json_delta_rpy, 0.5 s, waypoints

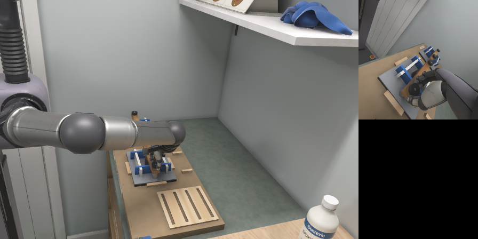R 460 -156 94, 0 -2 -100, -7 100 -2, 25, tips 12 21 105, 20 60 105, 5 58 105, -8 36 47. Base. Camera 236 -925 679, 31 84 -45, 95 -31 9

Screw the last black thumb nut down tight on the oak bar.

{"arm": {"position": {"x": -1.3, "y": 2.4, "z": 1.0}, "rotation": {"roll": 0.6, "pitch": -0.1, "yaw": 77.1}, "grip": 0.40, "thumb": {"thumb_x": 0.0, "thumb_y": -4.1, "thumb_z": 0.0}, "index": {"index_x": 0.0, "index_y": 2.0, "index_z": 0.0}, "middle": {"middle_x": 0.0, "middle_y": 3.6, "middle_z": 0.0}, "ring": {"ring_x": 0.0, "ring_y": -1.6, "ring_z": 4.7}}}
